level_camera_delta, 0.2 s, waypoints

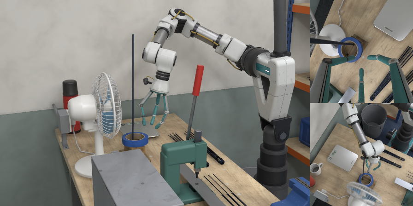R -23 674 1779, -24 97 -10, 90 26 35, 46, tips 0 -29 200, 25 15 200, -25 15 199. Base. Camera 816, 0 31 95, 100 1 0

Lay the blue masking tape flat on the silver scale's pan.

R498502500500501500501t500500500i500500500m500500500 B500500500
